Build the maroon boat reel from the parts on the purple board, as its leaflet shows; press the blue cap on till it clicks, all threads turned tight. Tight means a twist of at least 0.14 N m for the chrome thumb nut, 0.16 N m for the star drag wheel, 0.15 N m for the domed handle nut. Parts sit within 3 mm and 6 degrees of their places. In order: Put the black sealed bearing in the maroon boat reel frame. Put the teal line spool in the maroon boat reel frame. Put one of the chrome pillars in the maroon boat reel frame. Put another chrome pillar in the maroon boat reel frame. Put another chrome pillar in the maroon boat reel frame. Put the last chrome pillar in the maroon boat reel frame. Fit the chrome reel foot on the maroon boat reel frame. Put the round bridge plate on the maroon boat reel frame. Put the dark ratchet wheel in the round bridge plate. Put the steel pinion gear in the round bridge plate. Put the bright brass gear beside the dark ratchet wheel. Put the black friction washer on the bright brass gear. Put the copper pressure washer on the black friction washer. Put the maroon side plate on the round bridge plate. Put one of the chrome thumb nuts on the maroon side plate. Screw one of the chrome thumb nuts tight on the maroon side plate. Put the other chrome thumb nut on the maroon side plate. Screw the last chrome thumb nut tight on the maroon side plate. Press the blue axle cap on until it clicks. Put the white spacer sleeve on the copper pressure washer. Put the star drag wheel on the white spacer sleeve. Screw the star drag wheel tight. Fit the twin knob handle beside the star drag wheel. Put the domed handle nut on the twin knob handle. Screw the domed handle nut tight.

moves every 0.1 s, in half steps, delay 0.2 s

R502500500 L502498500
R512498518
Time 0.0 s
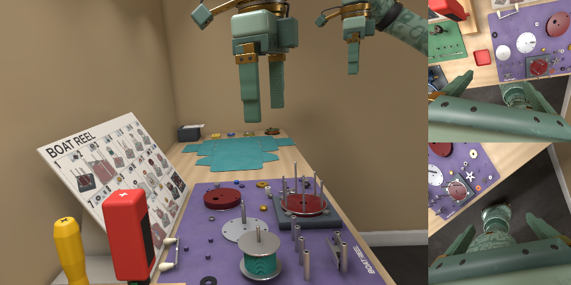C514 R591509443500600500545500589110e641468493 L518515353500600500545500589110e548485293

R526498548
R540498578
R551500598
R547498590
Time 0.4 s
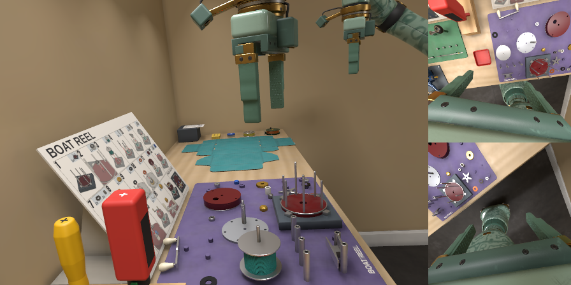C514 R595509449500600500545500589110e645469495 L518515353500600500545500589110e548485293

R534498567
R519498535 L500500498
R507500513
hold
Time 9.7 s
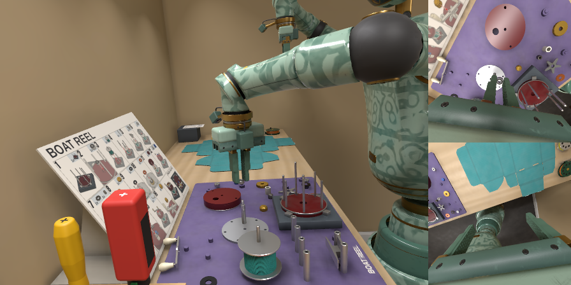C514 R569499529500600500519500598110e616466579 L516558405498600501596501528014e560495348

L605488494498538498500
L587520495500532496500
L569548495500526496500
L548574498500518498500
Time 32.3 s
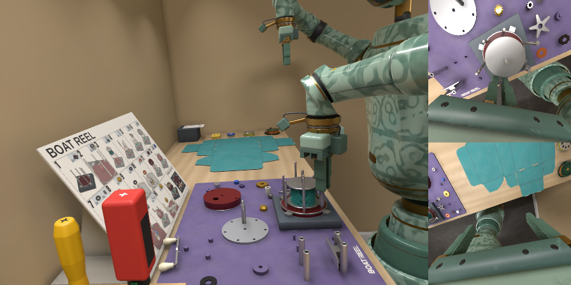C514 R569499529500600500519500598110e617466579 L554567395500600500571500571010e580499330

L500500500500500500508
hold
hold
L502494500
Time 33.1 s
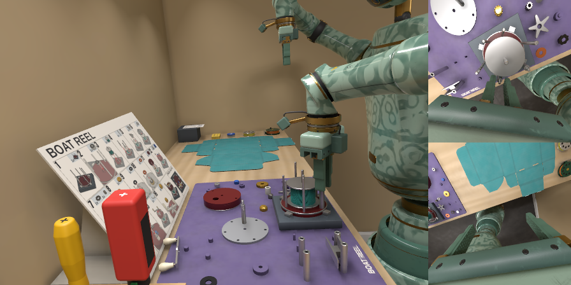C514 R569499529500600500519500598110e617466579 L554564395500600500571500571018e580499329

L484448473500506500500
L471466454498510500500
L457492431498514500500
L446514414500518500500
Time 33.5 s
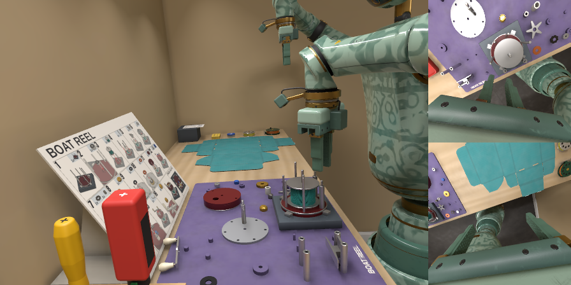C514 R569499529500600500519500598110e617466579 L550552390500600500574500568025e586496327

L443534405500520500500
L443548407498520500500
L450556416498518502500
L457556429498516502500
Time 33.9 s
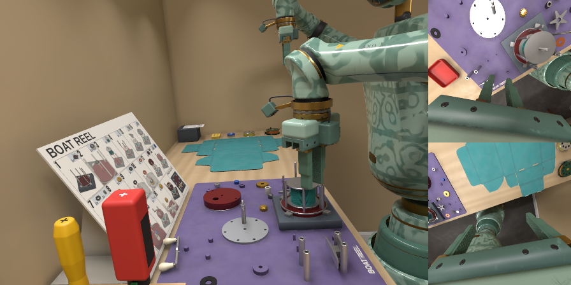C514 R569499529500600500519500598110e617466579 L540556373500600501581499558025e592500324

L472546452500510502500
L484534473500506502500
L493520489
hold
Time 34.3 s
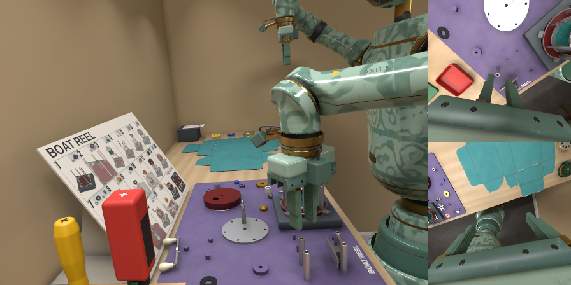C514 R569499529500600500519500598110e617466579 L533567360501600501586499550025e593502323

L500500500
hold
L502502500
L502518500
L504534500
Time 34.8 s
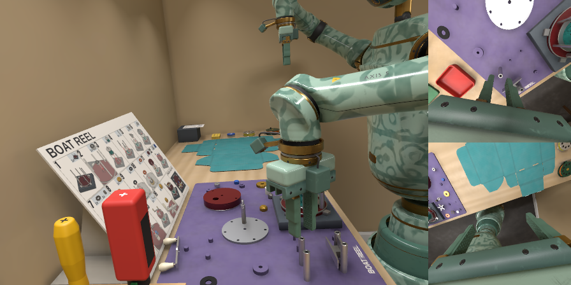C514 R569499529500600500519500598110e617466579 L532569359500600500587500550025e593502323

L502536500
L502526500
L502512500
L500502500500500500475
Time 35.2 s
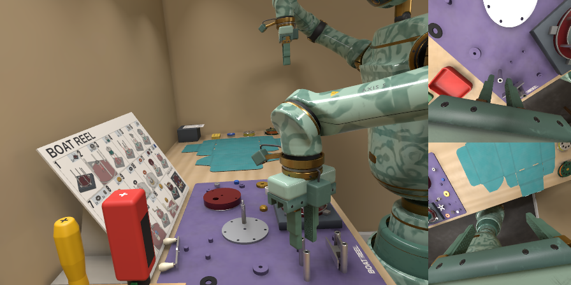C514 R569499529500600500519500598110e617466579 L532576359500600500587500550025e592503323

hold
hold
hold
L502494502
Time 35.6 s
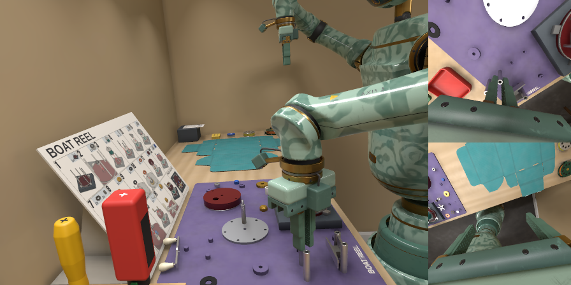C514 R569499529500600500519500598110e617466579 L532576359500600500587500550010e592503323

L502474502
L502448504500504500500
L508426523500516500500
L515414545500530500500
L521410566500544500500e479476506
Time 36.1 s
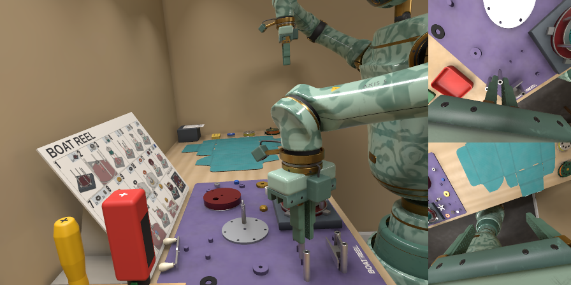C514 R569499529500600500519500598110e617466579 L533569360500600500588500548010e594502323

L526410580500556498500e467468512
L527416588500562498500e456464519
L529428588498562498500
L526450580500556500500
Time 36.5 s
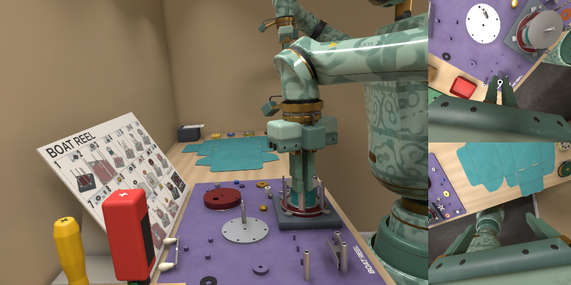C514 R569499529500600500519500598110e617466579 L537550375499600500599501515010e588496325

L521476566500546500500
L515502543502530498500
L508516523502516498500
L503514508
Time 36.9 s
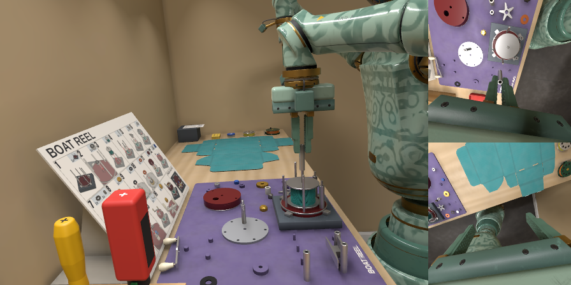C514 R569499529500600500519500598110e617466579 L542542390499600500598501478010e580492330

hold
hold
hold
L500508500
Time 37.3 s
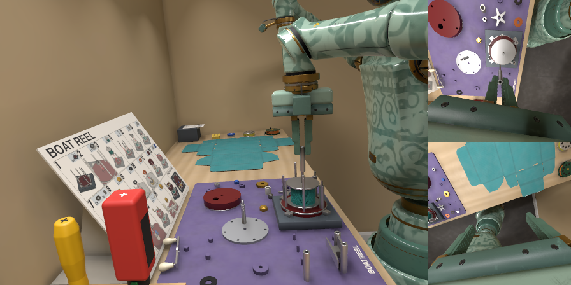C514 R569499529500600500519500598110e617466579 L542544392500600501597500474010e580493330

L500516498498500500500
L502518498
L502514500
hold
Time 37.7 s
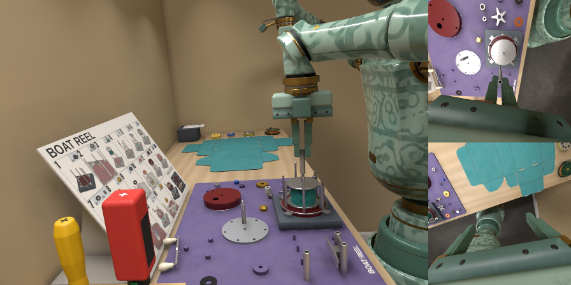C514 R569499529500600500519500598110e617466579 L542546392500600500597500474010e579493331

hold
hold
L500520500
L500542500
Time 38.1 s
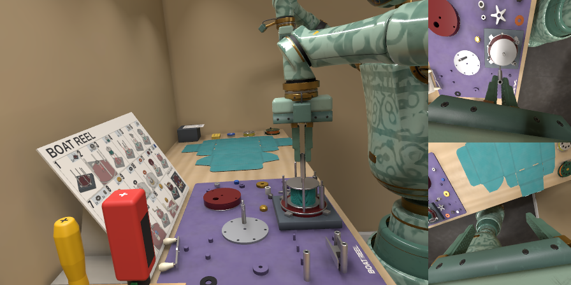C514 R569499529500600500519500598110e617466579 L542548392500600500597500474010e579494330

L500556500
L502558500
L502558500
L500554500
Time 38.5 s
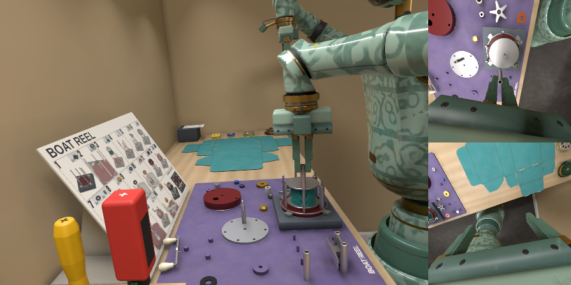C514 R569499529500600500519500598110e617466579 L542557392500600499597499474010e579497331

L500540502
L502524502
L502512500
L500504500502500500510
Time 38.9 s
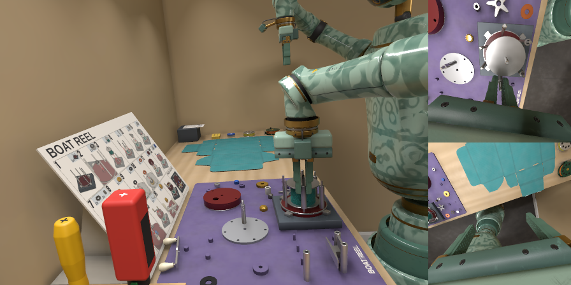C514 R569499529500600500519500598110e617466579 L542567392500600499597500474010e578500331

L500500500502500500508
hold
hold
L502494500
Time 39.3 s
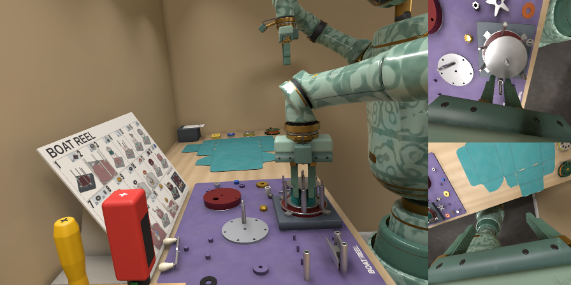C514 R569499529500600500519500598110e617466579 L542568392500600500597500474018e578501331

L502470500
L500446500
L500430500e504472498
L500430496498498500500
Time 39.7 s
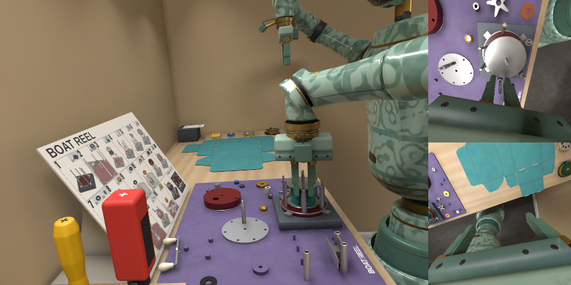C514 R569499529500600500519500598110e617466579 L542566392500600500597500474018e579500330

L495448482498496500500
L489472461500490500507
L479498428500482500500
L471518402500476500500
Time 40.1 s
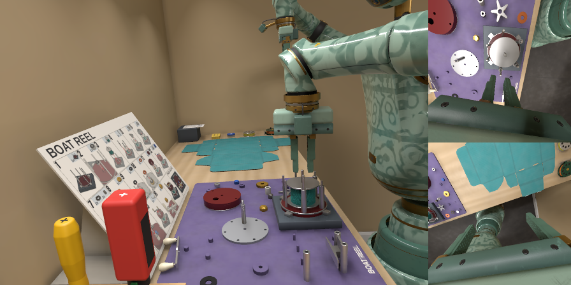C514 R569499529500600500519500598110e617466579 L541552389500600500597501476020e582496328

L468534389500472500500
L468546389500472500500
L472552400498474500500
L475554412498478500500
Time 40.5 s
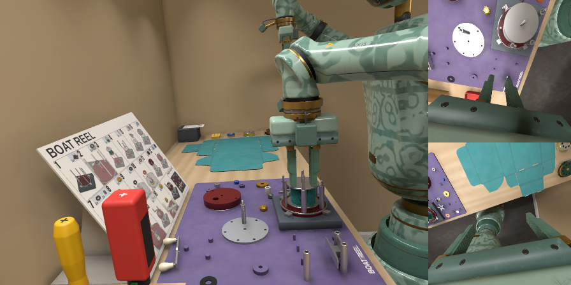C514 R569499529500600500519500598110e617466579 L536557369500600501600500494025e593501323

L483546439498486502500
L491536465498492502500
L497518486
hold
